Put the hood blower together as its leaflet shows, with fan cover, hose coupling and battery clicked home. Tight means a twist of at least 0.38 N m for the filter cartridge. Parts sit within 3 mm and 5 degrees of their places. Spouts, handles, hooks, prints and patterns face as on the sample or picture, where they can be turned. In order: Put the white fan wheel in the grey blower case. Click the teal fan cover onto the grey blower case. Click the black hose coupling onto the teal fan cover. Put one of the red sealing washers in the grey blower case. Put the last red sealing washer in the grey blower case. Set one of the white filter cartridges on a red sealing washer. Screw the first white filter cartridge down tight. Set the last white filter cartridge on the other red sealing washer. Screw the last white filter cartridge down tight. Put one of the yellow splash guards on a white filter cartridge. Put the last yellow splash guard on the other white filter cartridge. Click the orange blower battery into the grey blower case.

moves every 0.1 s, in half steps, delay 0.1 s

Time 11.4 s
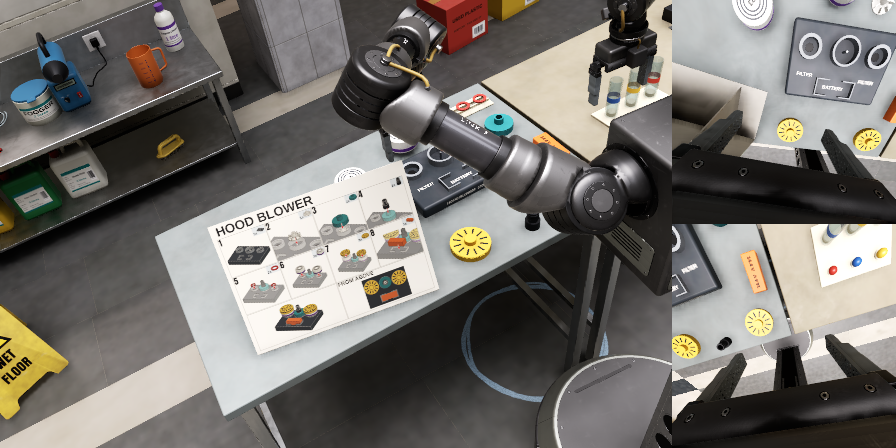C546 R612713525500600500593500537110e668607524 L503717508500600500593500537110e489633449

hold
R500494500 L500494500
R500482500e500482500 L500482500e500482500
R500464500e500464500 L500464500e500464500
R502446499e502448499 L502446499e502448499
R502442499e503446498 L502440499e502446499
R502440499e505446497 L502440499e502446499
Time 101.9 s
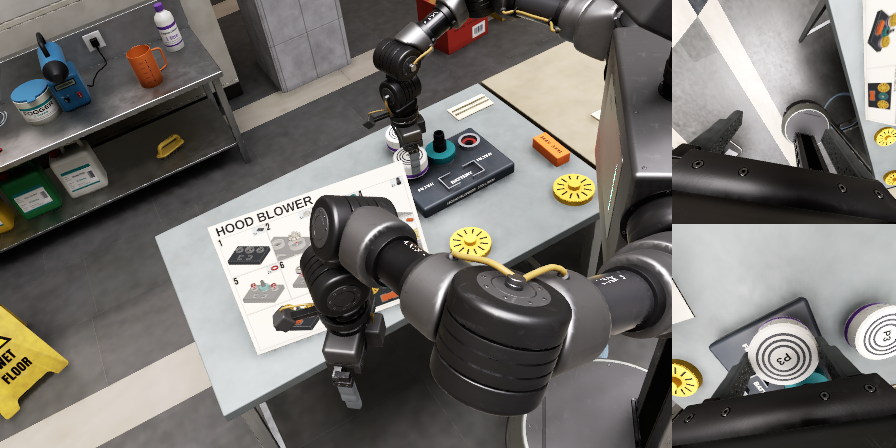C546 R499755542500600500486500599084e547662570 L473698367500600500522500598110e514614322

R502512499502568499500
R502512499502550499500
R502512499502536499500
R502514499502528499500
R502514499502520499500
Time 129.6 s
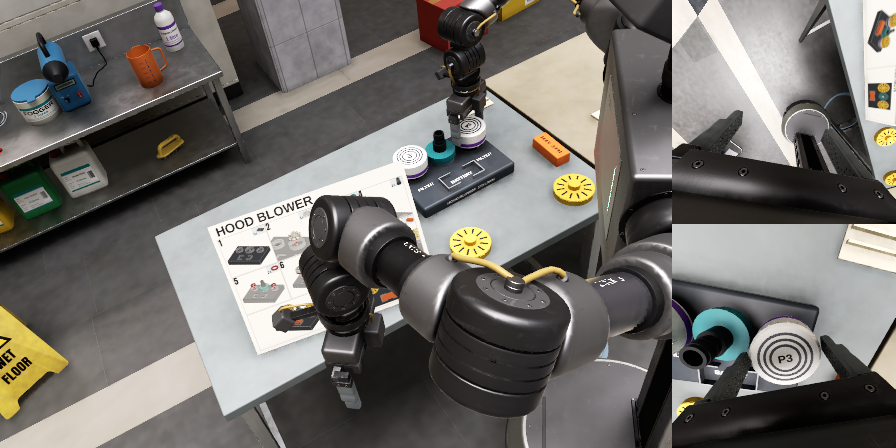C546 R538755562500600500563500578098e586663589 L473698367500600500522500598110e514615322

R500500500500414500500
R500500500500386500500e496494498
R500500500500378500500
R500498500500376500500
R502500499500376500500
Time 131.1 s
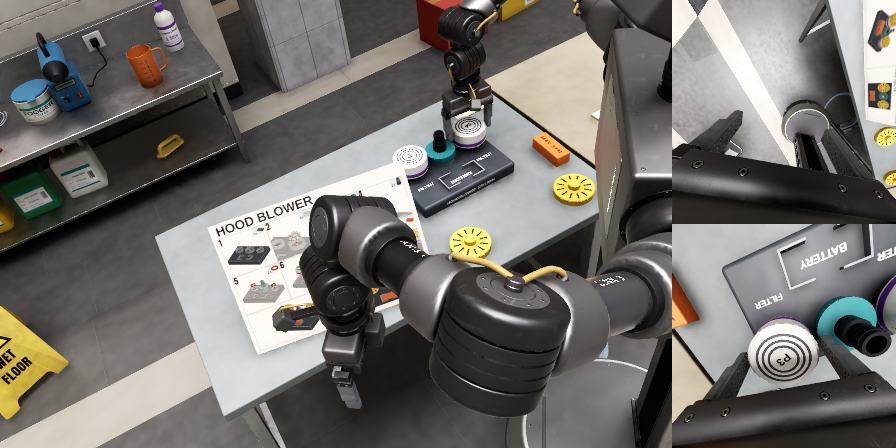C546 R538755562500600500406500466098e585660589 L473698367500600500522500598110e514615322

R503500501500376500500e499496498
R500500500500378500500
R500500500500376500500
R500500500499378498500e497494499
R500500500499378498500
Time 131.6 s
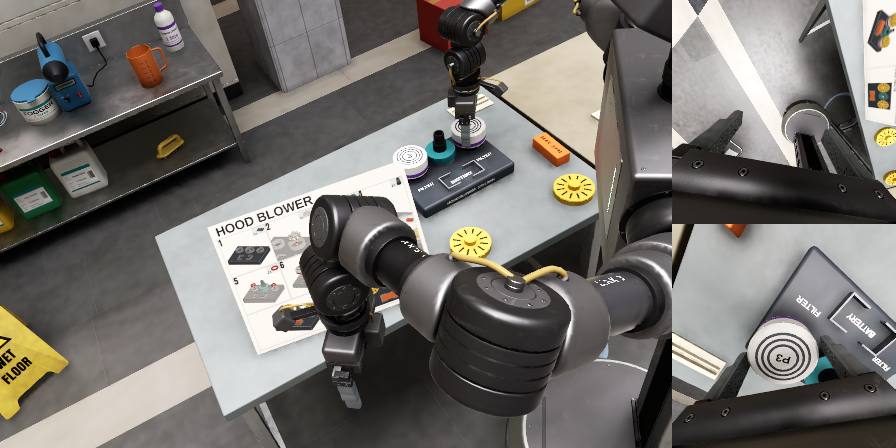C546 R538755562500600501487501401098e585660589 L473698367500600500522500598110e514615322

R500500500500378500500
R500500500498376501500e499492498
R500500500498378501500
R500498500500378500500
R502500499500376500500
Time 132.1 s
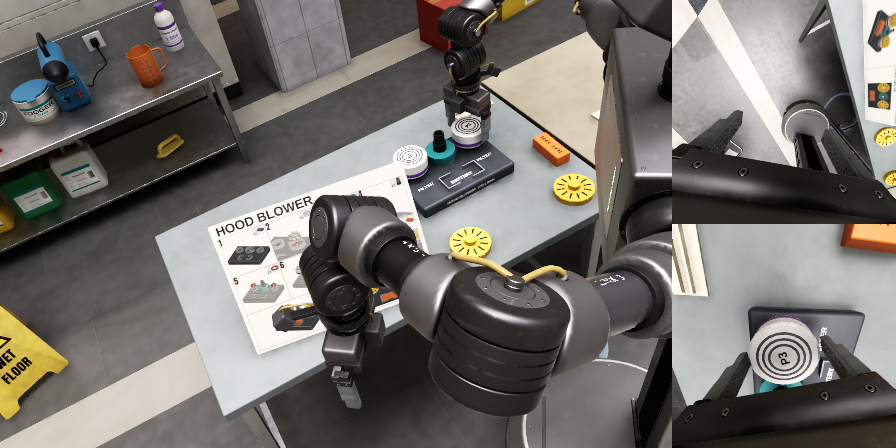C546 R538755562500600500575500434098e585658588 L473697367500600500522500598110e514614322

R502500499500376500500
R500500500500384500500
R500500500500422500500
R500500500500462500500
Re496494498
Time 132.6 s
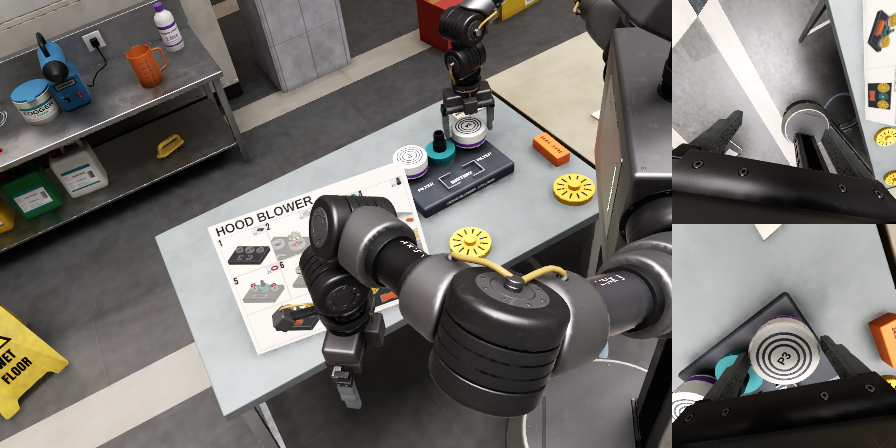C546 R538755562500600500599500511098e585658588 L473698367500600500522500598110e514614322

R500500500500500500460
R500498500500500500460
R500498500500500500460
R500500500500500500460
R500500500500500500490
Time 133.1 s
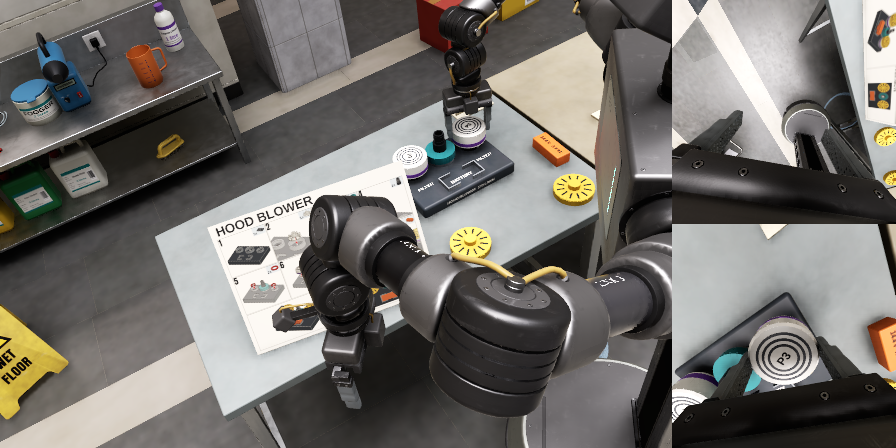C546 R538755562500600500599500513084e585657588 L473697367500600500522500598110e514615322

R500500500500500500490
R500500500500508500490
R500500500500546500500
R500500500500590500500
R500500500500620500500
R500500500500628500500e500504500
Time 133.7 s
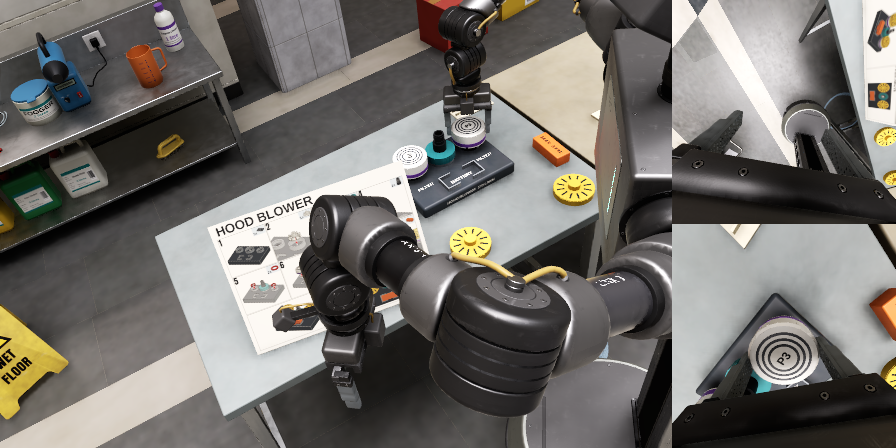C546 R538755562500600500597500477084e585658588 L473698367500600500522500598110e514615322

R500500500500630500500
R500500500500630500500
R502500499500630500500e500502500
R502500499500630500500
R502500499500628500500
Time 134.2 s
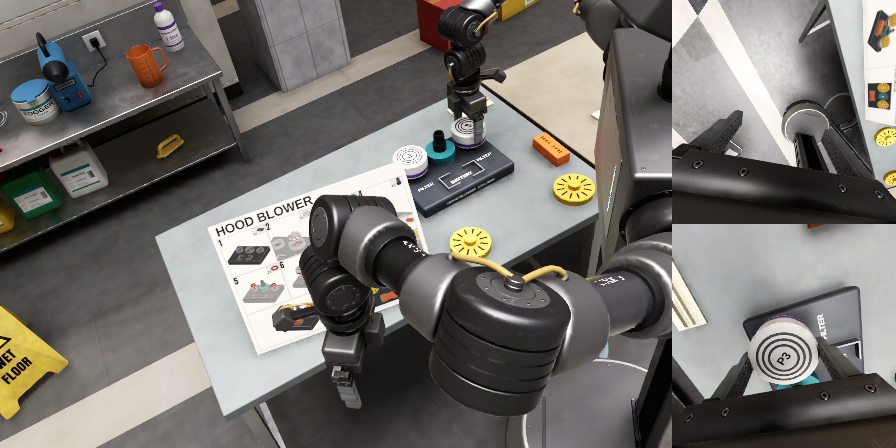C546 R538755562500600500530500405084e585659589 L473697367500600500522500598110e514615322

R502500499500628500500
R502500499500628500500e500500500
R502500499500630500500
R502502499500630500500
R501502497500630500500
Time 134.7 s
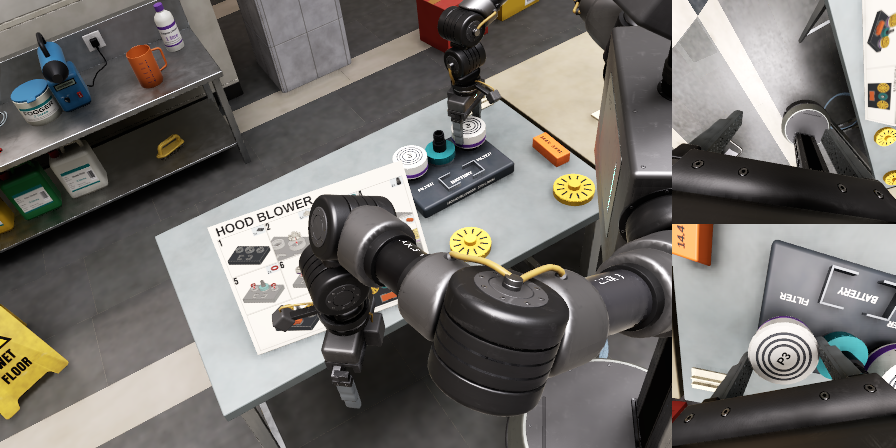C546 R538755562500600500442500419084e585660589 L473697367500600500522500598110e514614322

R501502497500628500500
R501504497500628500500e500502500
R501504497500630500500
R501504497500630500500
R501506497500630500500
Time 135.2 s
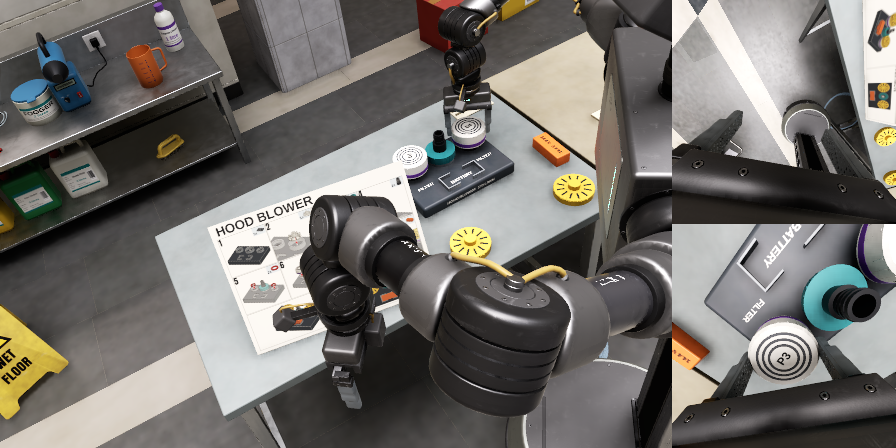C546 R538755562500600500402500519084e586661589 L473698367500600500522500598110e514614322

R501506497500630500500e495504496
R501506497500630500500
R499508498500630500500
R499508498500628500500
R499508498500624500500
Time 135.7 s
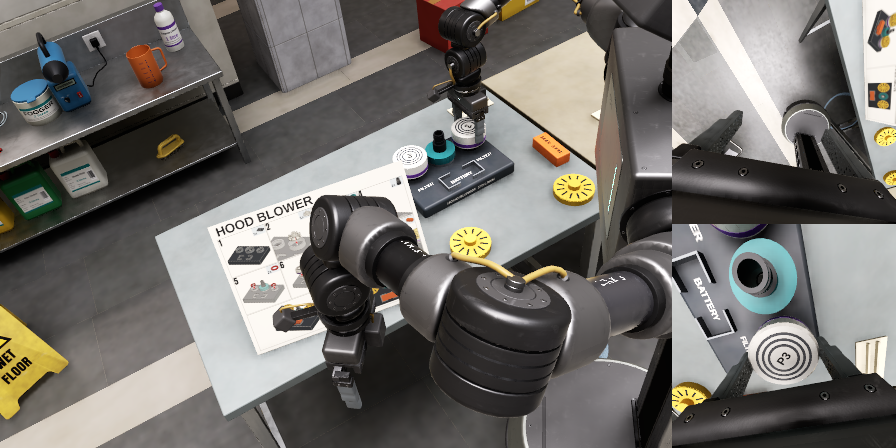C546 R538755562500600500467500594084e586662589 L473697367500600500522500598110e514614322

R499510498500606500500e496502498
R499510498500582500500
R499510498500558500500
R499512498500542500500
R499512498500530500500
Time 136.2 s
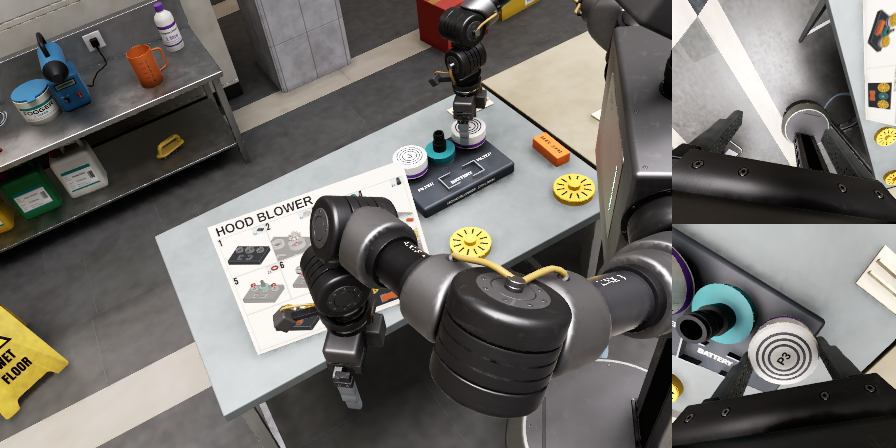C546 R538755562500600500536500593084e586663589 L473697366500600500522500598110e514614322

R499512498500524500500
R499512498500516500500
hold
hold
R499506498500502500500
